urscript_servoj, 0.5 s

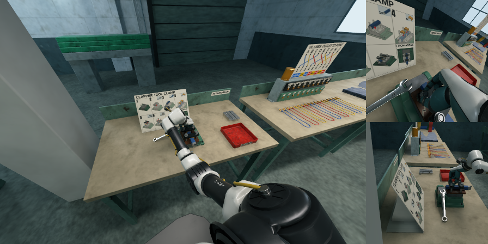R joints 34 7 73 -25 -84 72, 586 -381 991, 19 5 -98, 28 -96 0, 5, tips 15 33 124, 15 61 126, 6 44 68, -10 40 60, -21 40 55. Torso joints 456. Base. Camera 64 -49 1568, 65 -41 -65, -53 -85 0
servoj([0.5906, 0.1306, 1.2665, -0.4433, -1.4683, 1.2623])
rq_move(242)
set_thumb([0.015, 0.033, 0.124])
set_index([0.015, 0.061, 0.126])
set_middle([0.006, 0.044, 0.068])
set_ring([-0.010, 0.040, 0.060])
set_little([-0.021, 0.040, 0.055])
set_torso([0.456])
set_base([0.000, 0.000, 0.0000])

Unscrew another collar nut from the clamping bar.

servoj([0.5347, 0.3158, 1.4242, 0.1927, -1.3234, 0.0995])
rq_move(255)
set_thumb([0.016, 0.048, 0.119])
set_index([0.018, 0.043, 0.120])
set_middle([0.006, 0.044, 0.064])
set_ring([-0.010, 0.041, 0.057])
set_little([-0.021, 0.041, 0.052])
set_base([0.000, 0.000, 0.0002])
